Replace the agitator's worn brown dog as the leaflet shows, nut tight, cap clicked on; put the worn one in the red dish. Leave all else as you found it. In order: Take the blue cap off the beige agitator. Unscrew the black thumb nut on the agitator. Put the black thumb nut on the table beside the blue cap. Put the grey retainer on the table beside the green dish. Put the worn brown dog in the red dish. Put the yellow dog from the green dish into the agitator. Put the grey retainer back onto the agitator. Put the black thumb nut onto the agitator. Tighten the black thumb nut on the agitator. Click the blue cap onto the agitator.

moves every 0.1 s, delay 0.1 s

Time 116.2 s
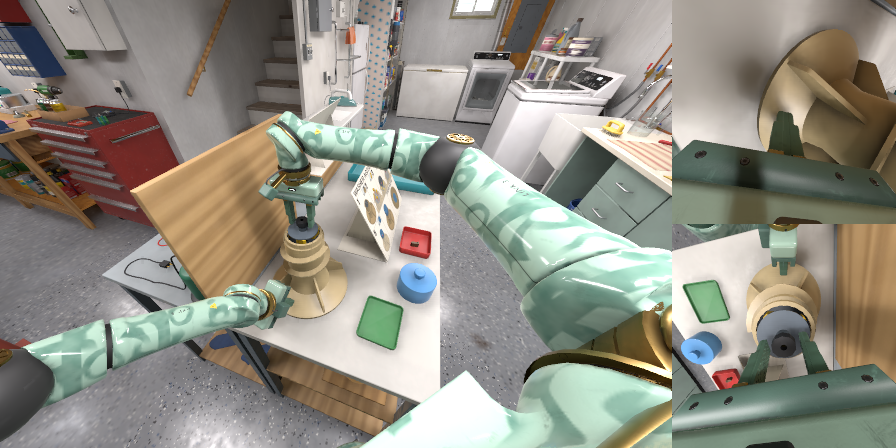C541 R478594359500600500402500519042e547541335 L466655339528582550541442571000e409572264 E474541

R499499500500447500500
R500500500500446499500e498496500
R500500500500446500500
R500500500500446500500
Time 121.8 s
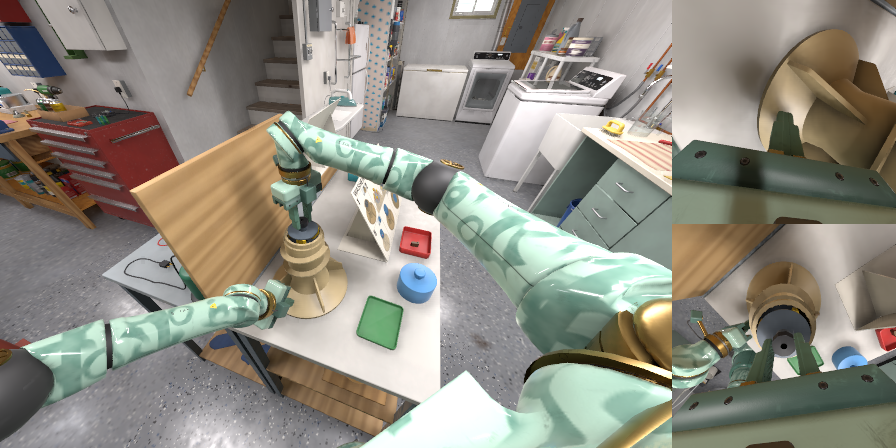C541 R479595359500600500565500576029e546552334 L466654338528582550541442571000e409572264 E474541

R500500500500499500513
hold
hold
R500500500501500500500
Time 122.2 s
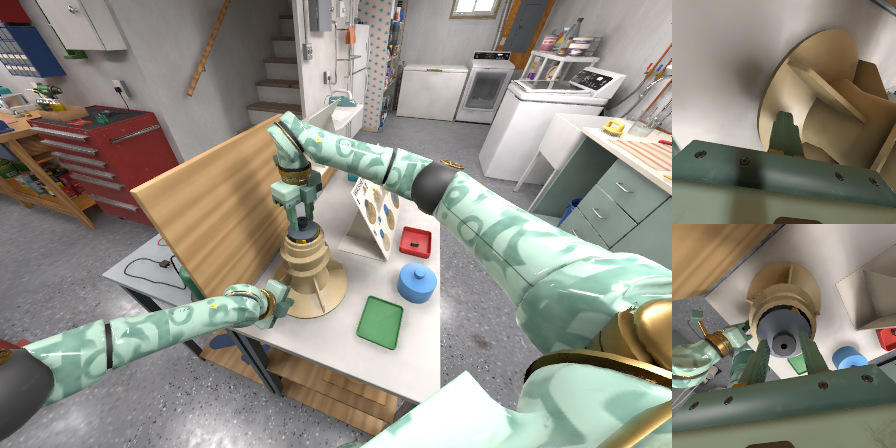C541 R479595359500600499564501576042e545552334 L466654338528582550541442571000e409572264 E474541

R500499500501497500500
R500499500500478500500
R500499500500458500500
R500500500500448500500
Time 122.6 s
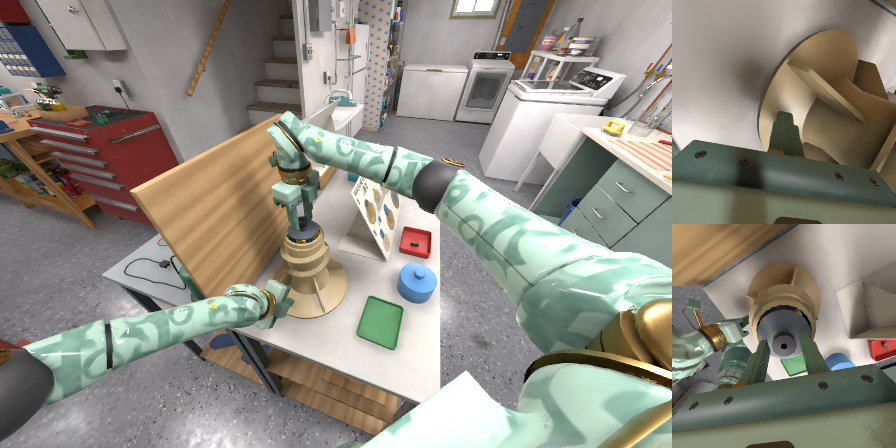C541 R479594359500600500547500588042e546551334 L466654339528582550541442571000e409572264 E474541

R500500499500447500500
R500500499500447499500
R500499500500446500500
R500499500500445500500e500493501
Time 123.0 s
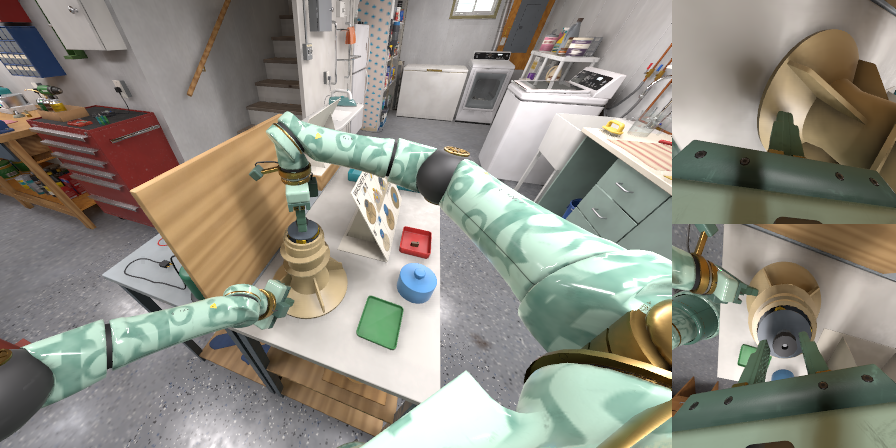C541 R478595359500600500472500596042e547546335 L466654339528582550541442571000e409572264 E474541

R501500500500446500500
R500500500500447499500
R500499500500446500500
R500500500500446500500
